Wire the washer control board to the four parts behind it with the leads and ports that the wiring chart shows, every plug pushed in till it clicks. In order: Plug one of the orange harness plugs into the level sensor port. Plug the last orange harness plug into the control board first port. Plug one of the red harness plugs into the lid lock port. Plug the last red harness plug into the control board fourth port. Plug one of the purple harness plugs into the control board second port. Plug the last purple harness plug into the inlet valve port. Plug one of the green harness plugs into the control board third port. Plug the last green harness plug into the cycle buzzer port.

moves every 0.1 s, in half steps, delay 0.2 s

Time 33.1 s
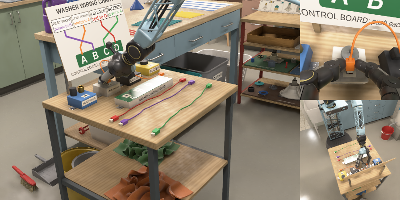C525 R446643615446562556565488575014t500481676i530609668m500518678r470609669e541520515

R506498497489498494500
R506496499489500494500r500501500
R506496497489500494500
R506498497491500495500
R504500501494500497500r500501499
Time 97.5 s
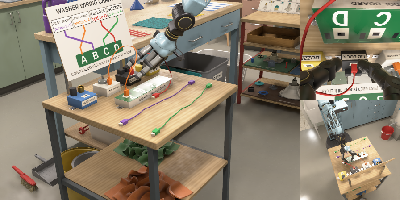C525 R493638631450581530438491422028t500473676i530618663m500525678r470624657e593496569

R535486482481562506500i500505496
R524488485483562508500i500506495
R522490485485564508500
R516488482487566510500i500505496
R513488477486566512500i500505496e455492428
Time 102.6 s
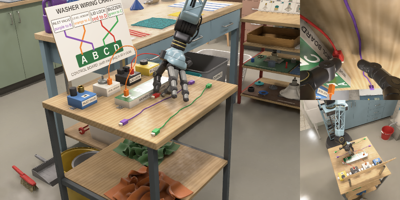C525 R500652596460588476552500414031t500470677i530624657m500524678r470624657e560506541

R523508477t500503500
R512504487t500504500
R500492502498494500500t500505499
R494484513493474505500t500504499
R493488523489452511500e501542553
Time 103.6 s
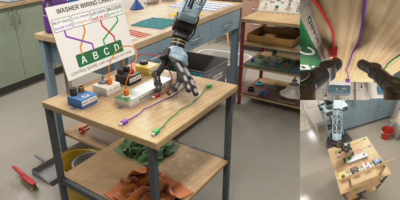C525 R503650596468582452582499443028t500473676i530624657m500524678r470624657e562513552

hold
hold
R492500501504518497500
R486498500507536493500
R482498498511550489500
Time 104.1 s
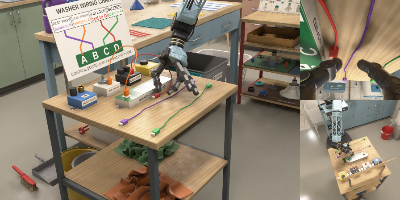C525 R503651597469581451583499445028t500473676i530624657m500524678r470624657e562516554

R486502500512554487500
R488506500509546489500
R492512501509534493500e485488462
R496516501504518497500
R498514500502506498500
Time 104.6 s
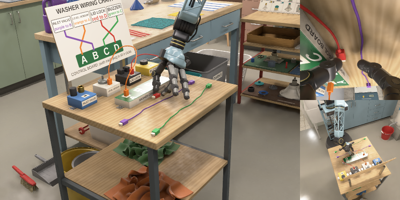C525 R499651597460587472554498416027t500474676i530624657m500524678r470624657e561508544

R498510502
Rt500496501
hold
Rt500494502
hold
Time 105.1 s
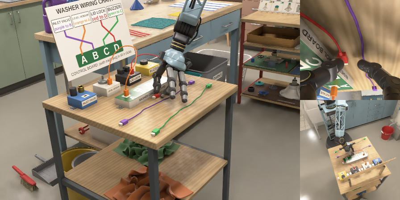C525 R499653597459588476549499413024t500477675i530624657m500524678r470624657e559507541

R500506498t500493502
R505506495t500493502
R509506491t500492502
R512506487
R516506482
R521506479
R523508477t500502501
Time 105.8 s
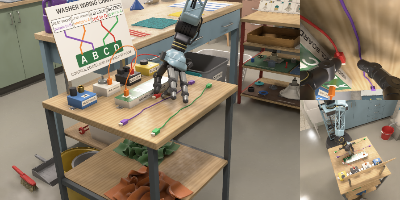C525 R500653596459588476550500413031t500470676i530624657m500524678r470624657e560506541

R521508479t500504500
R516506482t500505500
R512504487t500506499
R503498494t500506499
R498492502498496500500t500505499
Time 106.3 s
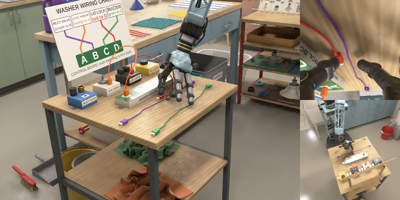C525 R505653592459588477549500413033t500468677i530624657m500524678r470624657e562502540

R492486513493476505500t500505499
R491488523489454511500t500502499
R492496529486440514500t500500499
R493504525486442514500t500499500e497570568
R494504515491462509500
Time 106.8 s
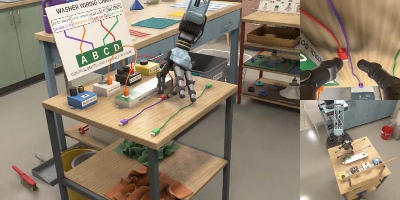C525 R504651593461586467562499422026t500475676i530624657m500524678r470624657e563505545

hold
R500500500t500499500
hold
hold
hold
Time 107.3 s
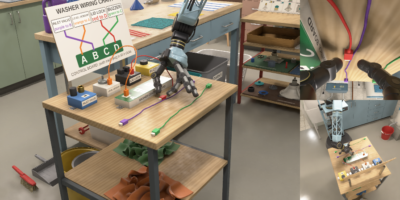C525 R503651596467581452582499442027t500474676i530624657m500524678r470624657e562515554

R502502502498508504500
R503508506493514505500
R503514506
R502516502
R500516498
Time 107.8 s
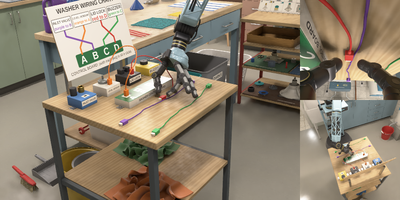C525 R503652596463579452579499438028t500473676i530624657m500524678r470624657e563515555

R500516500
hold
R500506500
hold
hold
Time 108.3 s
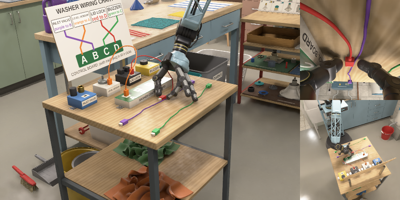C525 R503655597462579451578499437027t500474675i530624657m500524678r470624657e563517557

R500504498t500502501m500496500
R500502498t500504501m500495500
Rm500495500
Rt500505500m500495500
R502506498t500506499m500495500
R502508498t500507499m500495500
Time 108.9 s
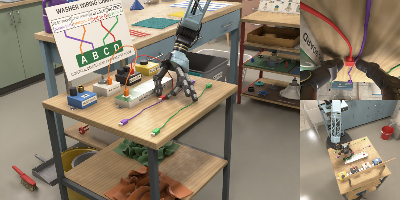C525 R503655597462579452578499437021t500475676i530624657m500520678r470624657e563517557

Rm500495500
R500510498t500502499m500498499
Rt500506498i500497502m500492497r500497502
R502508496t500509497i500493506m500488495r500493506
R502502496i500493506r500492506
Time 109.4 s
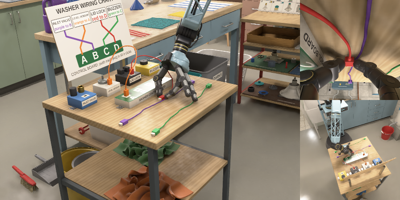C525 R503655597461579452578500437014t500479676i530624657m500516679r470624657e563517557

R502496498i500492506r500492506
R500488498i500492506r500492506
R500480500i500492506r500492505
R502472502t500507498i500492505m500490497r500492505
R503470504t500505499i500492505m500494498r500492505
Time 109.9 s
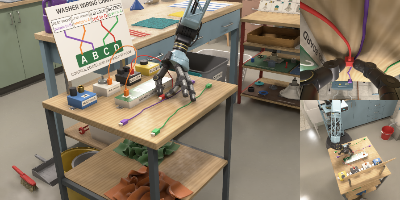C525 R504654597462579451578499437012t500480676i530616664m500515678r470613666e563517557

R504480502t500504499i500492505m500495498
R502492502i500496503m500494498r500499501
Ri500500501r500502499
Ri500502499r500504498
hold
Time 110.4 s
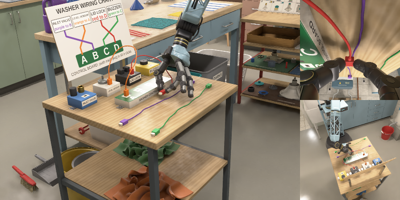C525 R504649598462579451578499437013t500479676i530606670m500516678r470605671e565513556

R500496500502500500500t500505498i500501499m500492497
R503482504510498499500t500506498i500499501r500498501
R505464509520496499500i500496502m500491497r500496502
R503454510535490494500i500494503r500495503
R500456512546486490500i500495503r500494503
R496460516552482489500t500507498i500494503m500489496r500493504
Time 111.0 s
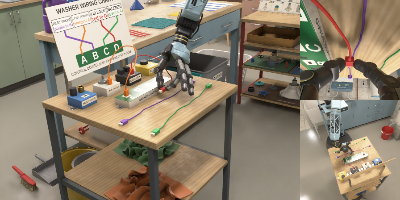C525 R505646599463582456579503438013t500480676i530607670m500516678r470606670e565509553

R496464518554478487500t500508497i500494503m500487495r500494503e481456399
R495470522554476485500t500509496i500494503m500486494r500495503e475470398
R493476521554474485500t500510496m500484494r500496502
R493482523552472485500t500511496m500483493
R494486528552470485500i500498501
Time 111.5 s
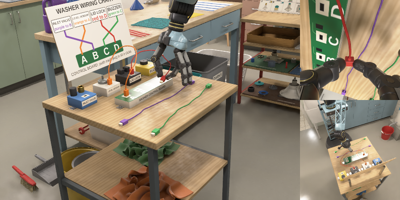C525 R504636604475596490589519458012t500480676i530598675m500515678r470598675e562496531

R494492528550466486500r500499500
R494494528548462488500r500499500
R496496530544460490500
R496498530541458491500
R498500530539456495500
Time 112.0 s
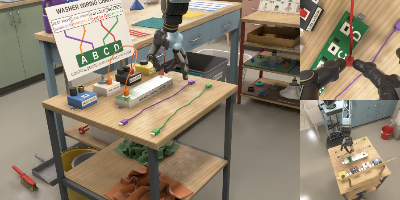C525 R503633612483595527598520494011t500480676i530595676m500515678r470595676e558494514

R498500530536456499500
R500498528528460500500
R501500522522468501500
R499500522520470503500
R499500520520472505500e561484591
